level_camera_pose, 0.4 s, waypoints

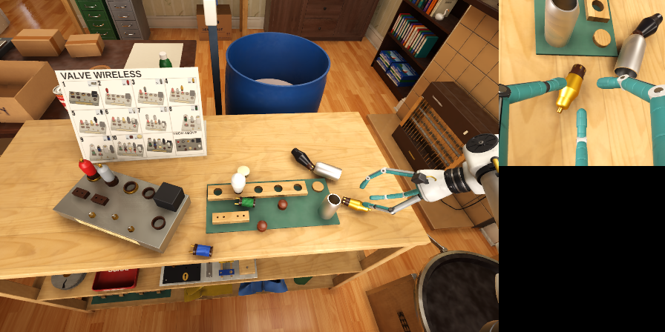R 390 609 357, -53 81 26, 44 0 90, 48, tips 0 -30 199, 26 15 199, -27 15 200. Base. Camera 674, 4 80 60, 100 -4 0
R598652339447581526544500590048t500500500i500500500m500500500 B500500500

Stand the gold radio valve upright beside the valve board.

R597652339447581525544500590045t500483500i492495500m508495500
